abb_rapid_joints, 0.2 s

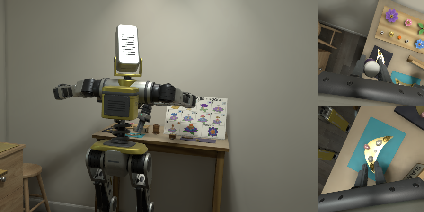R joints 77 22 -92 97 -86 74 -58, 370 10 35, -22 26 -94, 76 66 0, 17. L joints 63 64 -57 125 -116 93 61, 435 266 139, 38 5 -92, 11 -99 0, 30. Torso joints 422. Base. Camera -1604 -521 492, 97 20 -14, 21 -98 5
T_ROB_R: MoveAbsJ [77.3,22.0,-92.3,96.8,-85.7,73.7,-58.5], vmax, fine, tool0;
T_ROB_R: g_MoveTo 17.3;
T_ROB_L: MoveAbsJ [62.8,63.7,-57.3,124.7,-115.5,92.6,60.8], vmax, fine, tool0;
T_ROB_L: g_MoveTo 29.7;
Set_torso [422.2];
Set_base [0.0,0.0,0.0];

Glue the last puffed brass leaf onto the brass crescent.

T_ROB_R: MoveAbsJ [82.2,24.6,-91.5,102.6,-86.6,76.3,-48.3], vmax, fine, tool0;
T_ROB_L: MoveAbsJ [62.8,63.6,-57.3,124.7,-115.5,92.6,60.8], vmax, fine, tool0;
T_ROB_L: g_MoveTo 27.7;
